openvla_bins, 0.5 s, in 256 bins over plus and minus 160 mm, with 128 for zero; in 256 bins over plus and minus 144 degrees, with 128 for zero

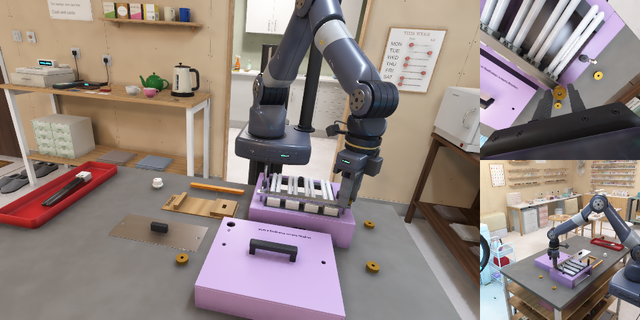R 245 88 614, -6 91 40, 72 -23 65, 32. Base. Camera 1290, 6 -92 -39

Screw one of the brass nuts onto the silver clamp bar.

127 127 128 130 92 113 73 128 128 128
